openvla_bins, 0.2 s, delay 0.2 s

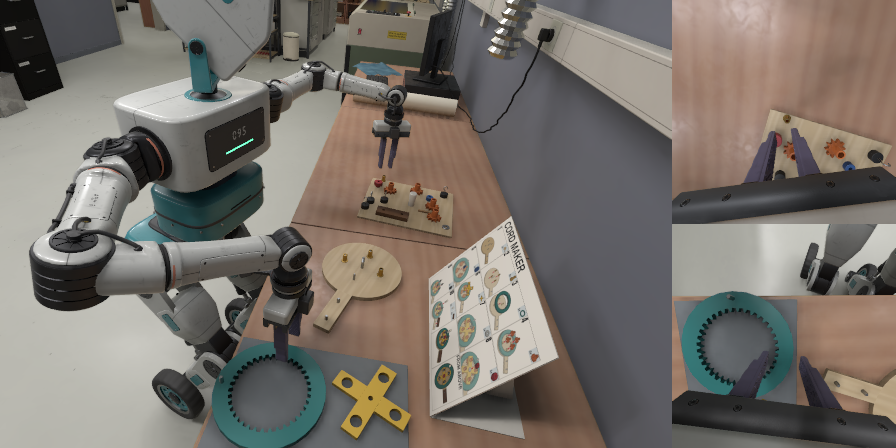R -101 251 793, -8 80 59, 30 -54 78, 56. L 188 -227 1426, -8 81 58, 98 -4 19, 27. Base. Camera 730, 8 -81 -59

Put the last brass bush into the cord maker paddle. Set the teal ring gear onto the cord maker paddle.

128 128 128 128 128 128 112 127 134 134 128 128 128 54 128 128 128
